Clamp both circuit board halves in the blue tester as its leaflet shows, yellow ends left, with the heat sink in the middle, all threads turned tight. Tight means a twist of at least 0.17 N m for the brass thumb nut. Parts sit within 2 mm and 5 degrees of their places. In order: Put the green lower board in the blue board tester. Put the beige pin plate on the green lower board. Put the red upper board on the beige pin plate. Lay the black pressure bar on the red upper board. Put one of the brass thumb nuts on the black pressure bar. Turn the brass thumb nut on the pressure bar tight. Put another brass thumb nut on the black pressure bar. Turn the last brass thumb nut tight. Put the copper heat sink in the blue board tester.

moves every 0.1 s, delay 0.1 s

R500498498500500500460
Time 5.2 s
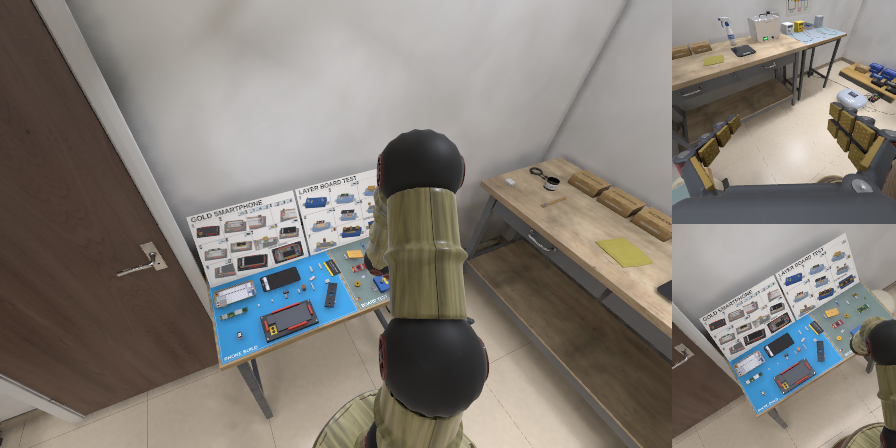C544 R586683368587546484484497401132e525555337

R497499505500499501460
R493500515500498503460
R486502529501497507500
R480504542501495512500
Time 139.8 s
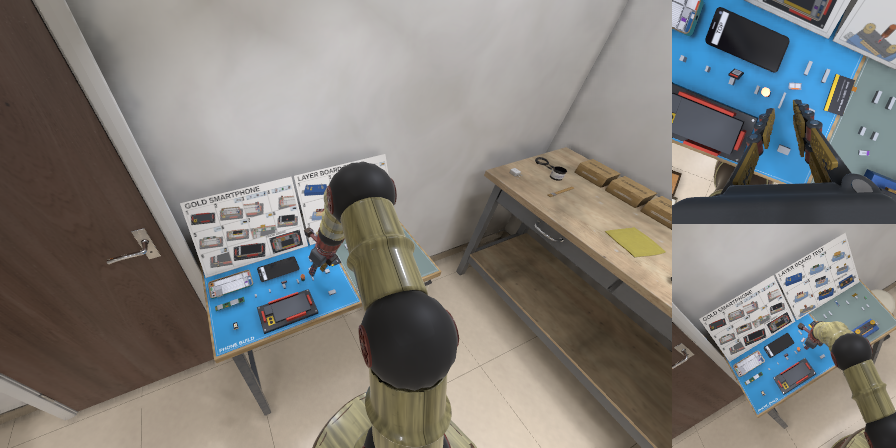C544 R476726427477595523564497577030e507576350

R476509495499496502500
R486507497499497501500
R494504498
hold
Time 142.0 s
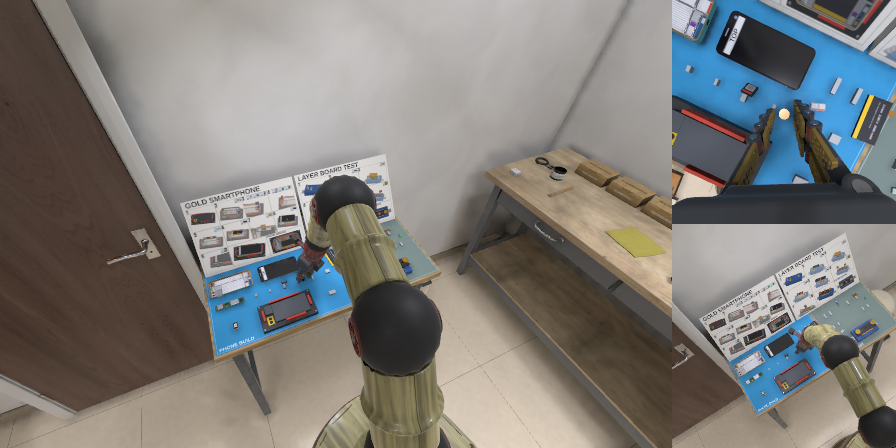C544 R467736428474594520562500578028e502585354

hold
hold
hold
hold
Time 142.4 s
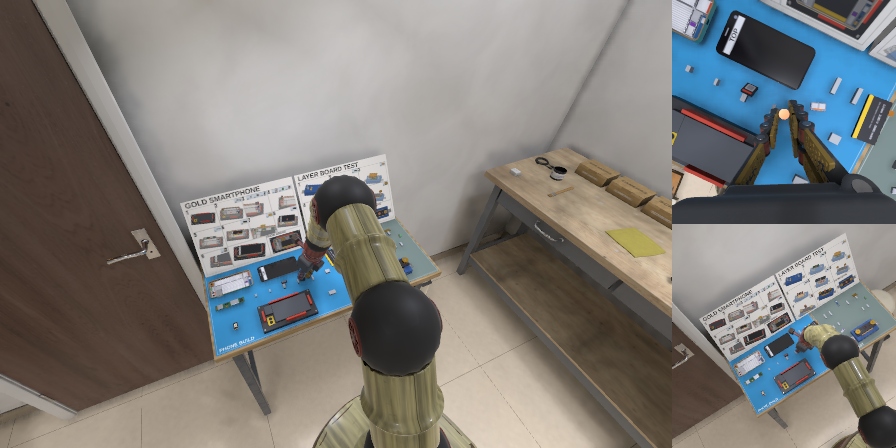C544 R467736428474594520562500578015e502585354

R500498498500500500494
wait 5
R502490499
R507483500
R521478501
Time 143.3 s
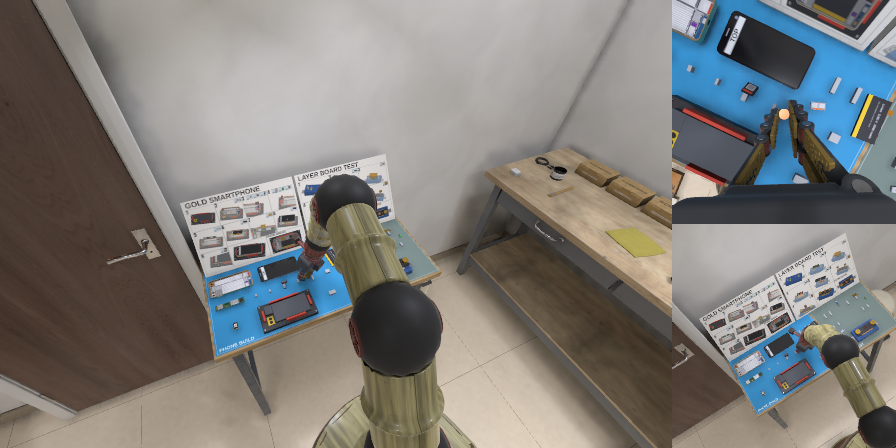C544 R468734428474594520562500578015e503584354

R535480502500501500500
R548482504
R553484505500502500500
R556488504
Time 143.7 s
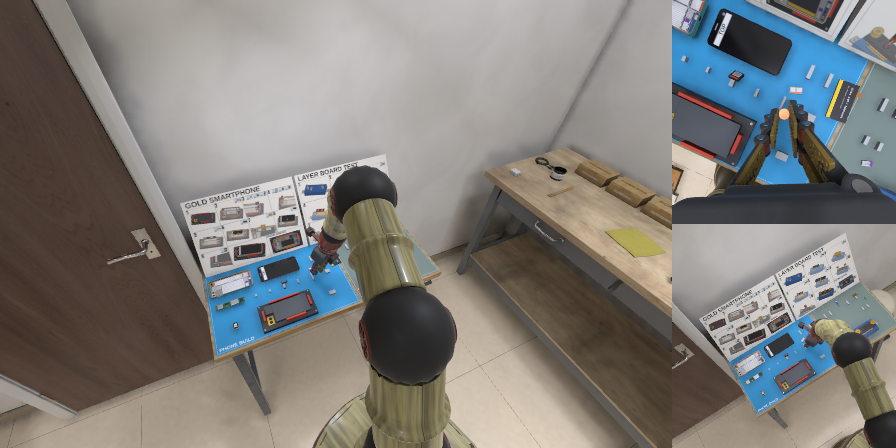C544 R485726430474594521563501577015e513578352

R556489504500502499500
R556491504
R555490505500502499500
R556492504
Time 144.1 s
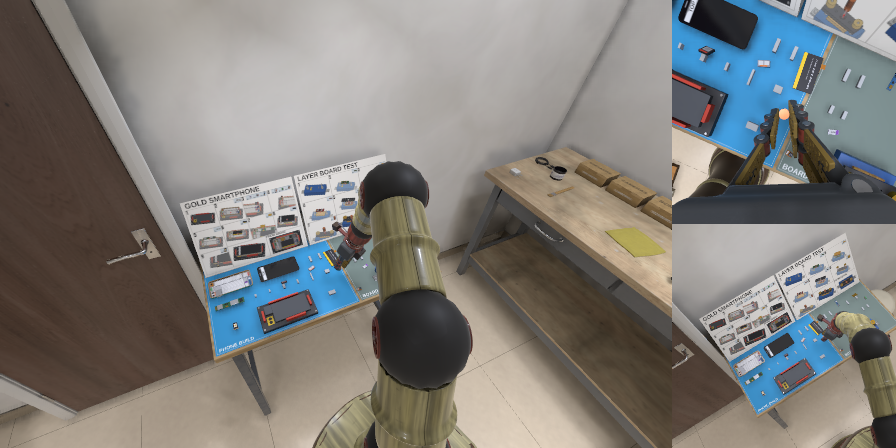C544 R507723432474594521565501576015e525576351

R556493504500502499500
R557494504500502499500
R556494505
R556495505500502500500
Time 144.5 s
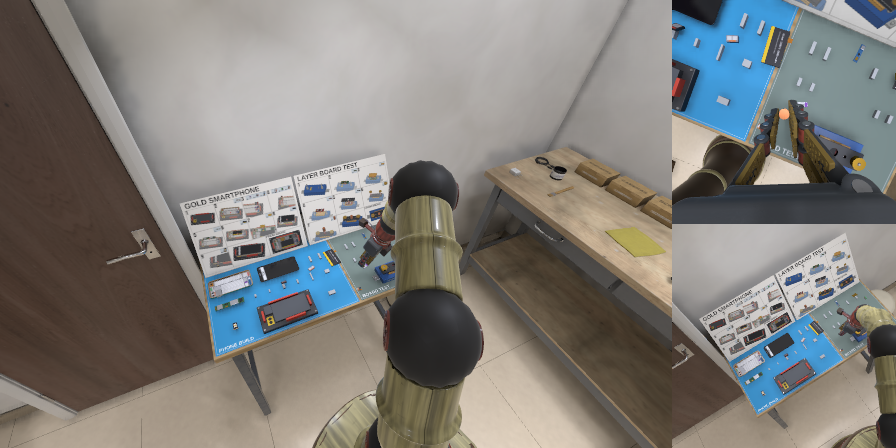C544 R529721435475594522567500575015e536576351

R555497504500502500500
R550498504
R543500503500501499500
R530502502
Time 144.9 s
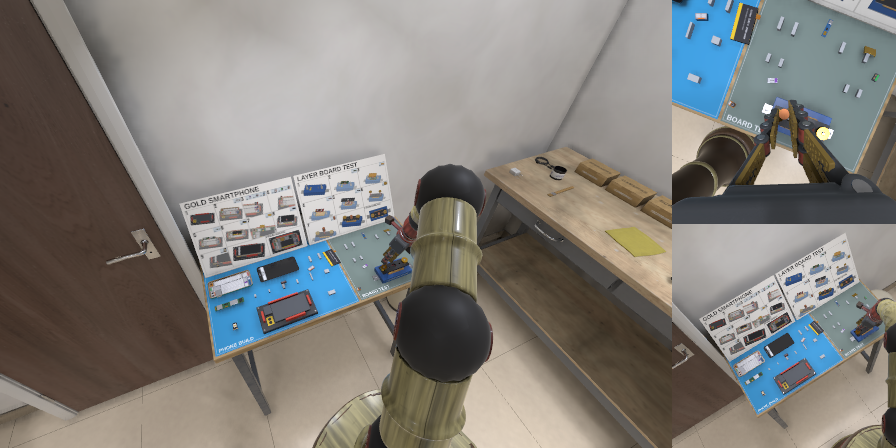C544 R549721437475594522568501573015e546579352

R519505500500501499500
R509505499
R503504499
R500503499
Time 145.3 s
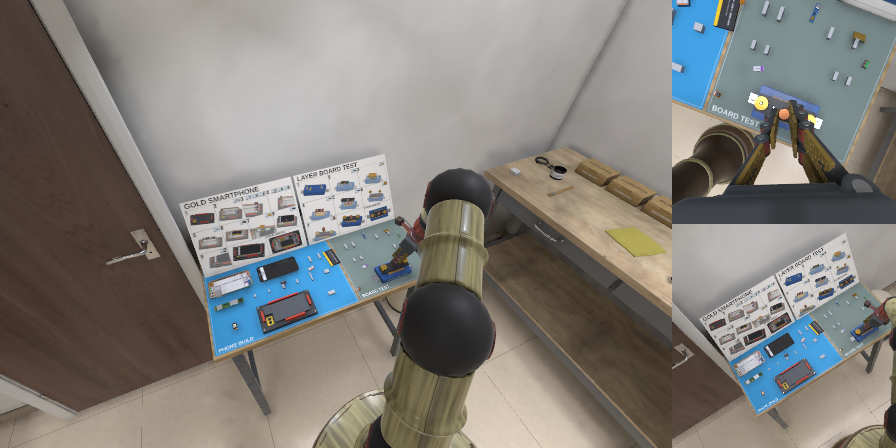C544 R554723437476594522569501573015e549581353

R499503498
hold
R500499499
hold
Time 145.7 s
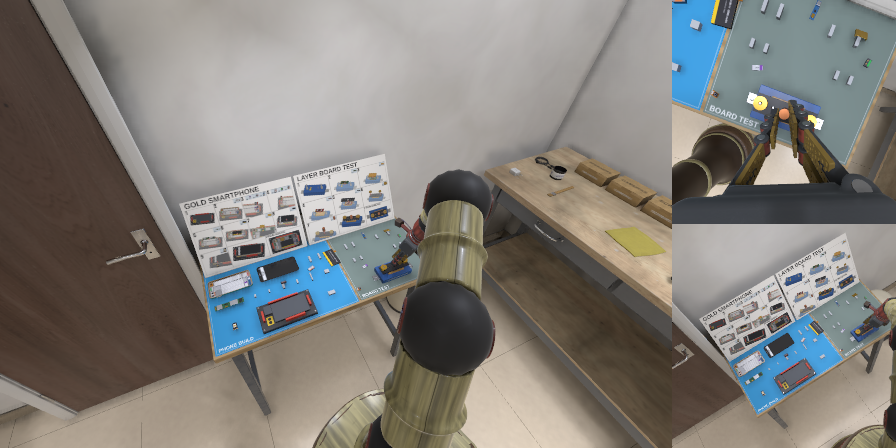C544 R554725438476594522569501573015e549582354

hold
R500498498
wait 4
R500499499
R499500499
R499501499
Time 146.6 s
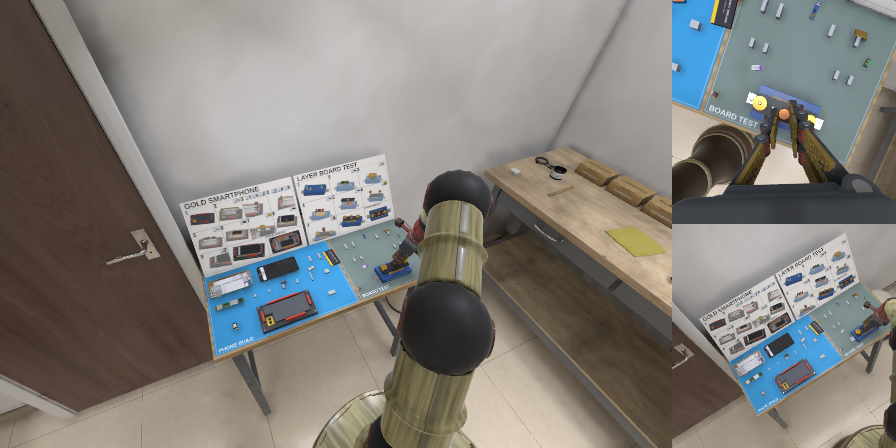C544 R554725438476595522569501573015e549582354

R500502499
R500503499
R500503498
R500503498
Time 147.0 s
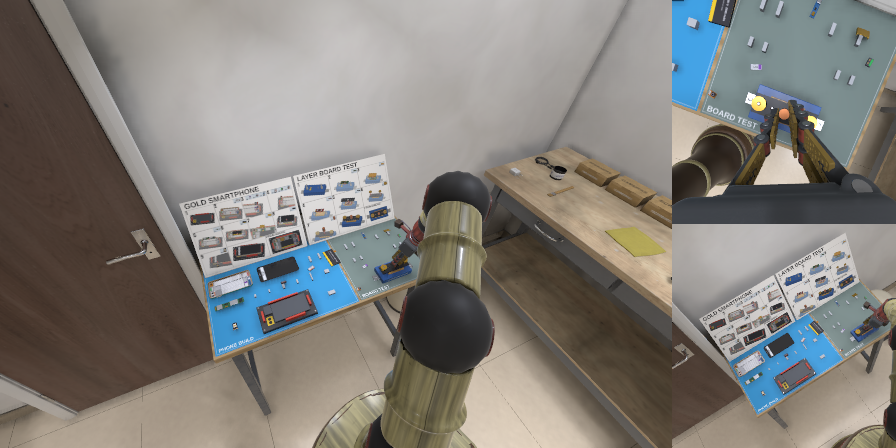C544 R554727438476594522568501573015e549583355

hold
R500500498
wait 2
R500499498500500500510
R500499498500500500509
hold
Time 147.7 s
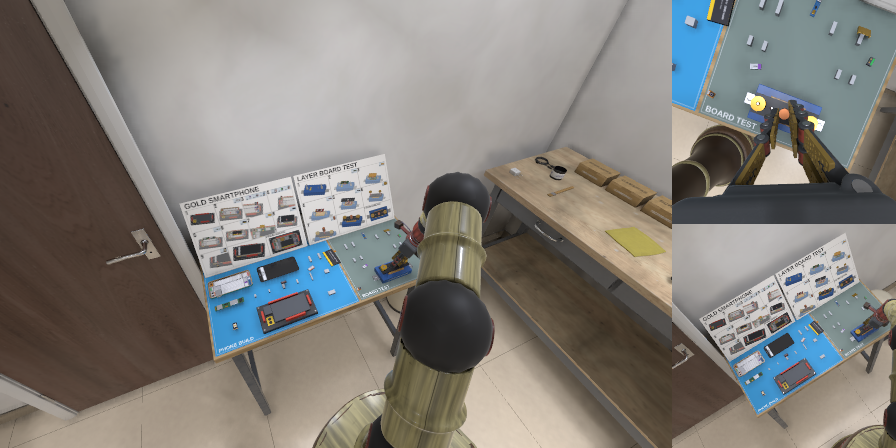C544 R554727438476594522569501573015e550584355

hold
hold
R499498499
R499494499
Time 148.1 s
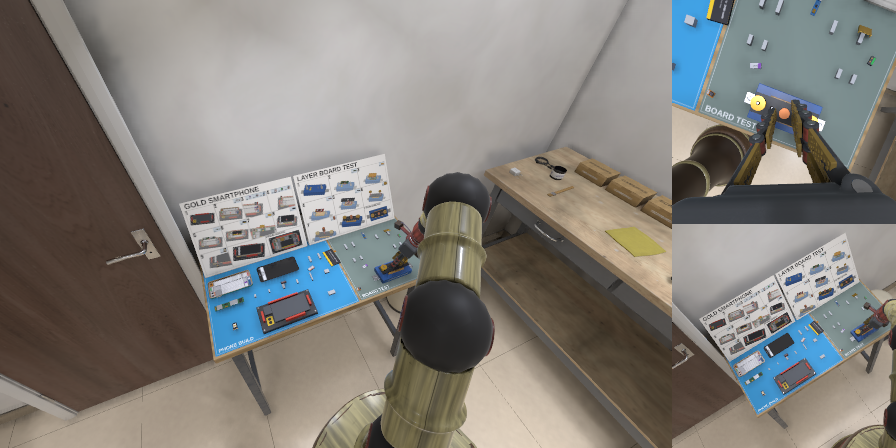C544 R554728438476594522569501573024e550584355

R500488498
R502478495501500500526
R503471490
R503466488
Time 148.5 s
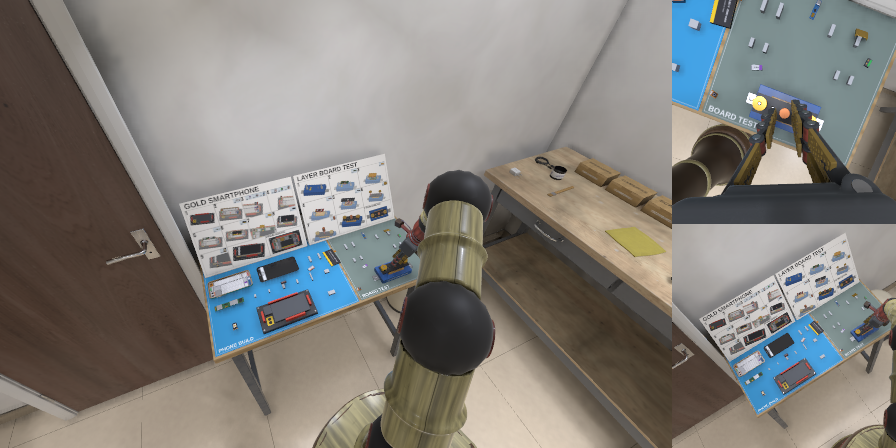C544 R554723436476594523569500573024e549579351

R503466487
R503471490
R502478493499500500500
R500487496
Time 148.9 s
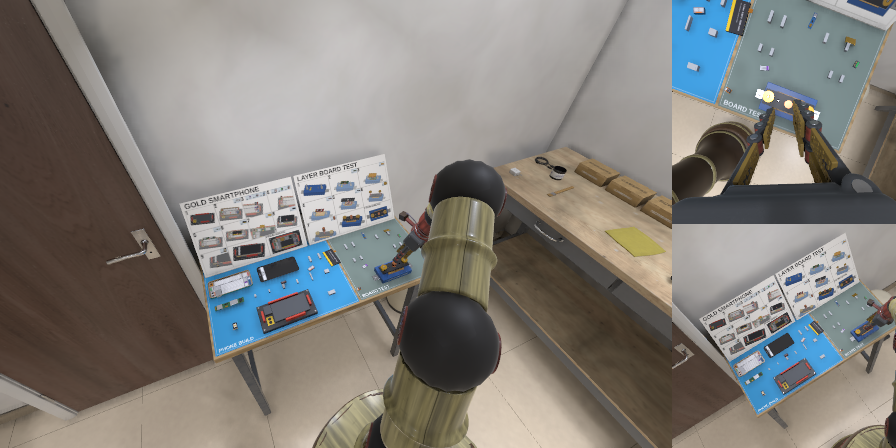C544 R555712433476594523569500573033e549572347

R500494498
hold
hold
hold
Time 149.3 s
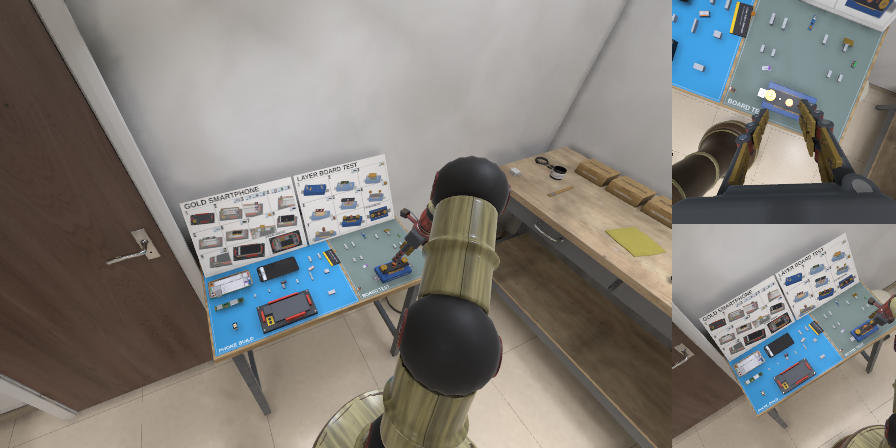C544 R556709432476594522569500573050e548570345

hold
hold
hold
hold
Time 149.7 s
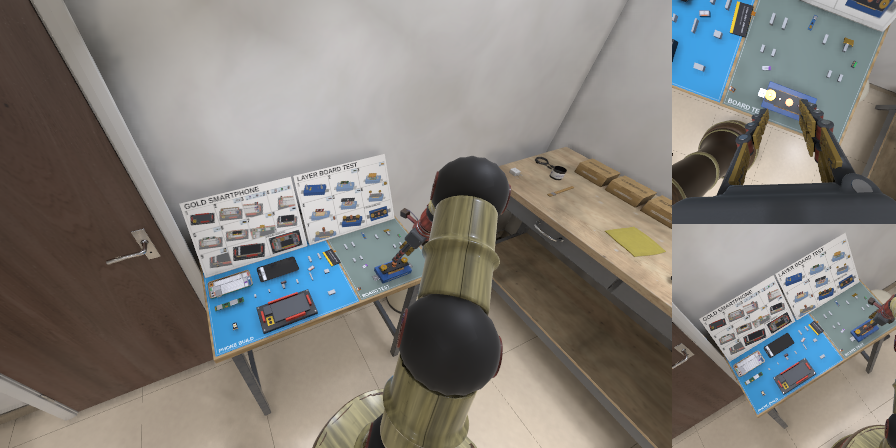C544 R556709432476594522569500573050e548570345

hold
hold
hold
hold
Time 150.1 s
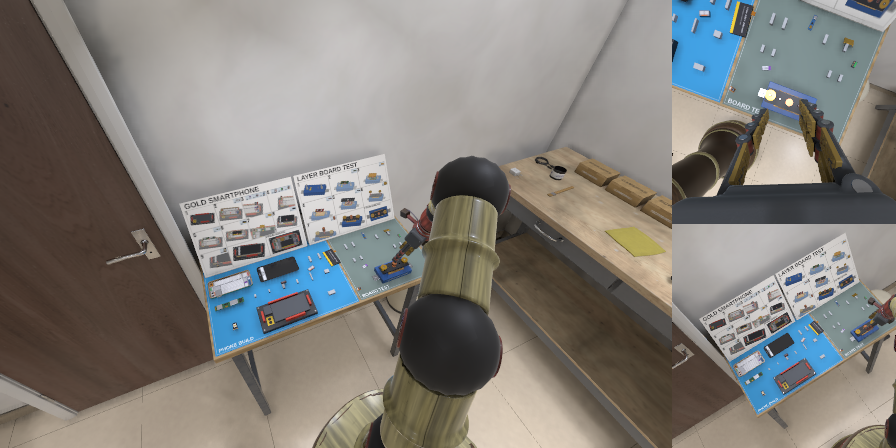C544 R556709432476594522569500573050e548570345

done
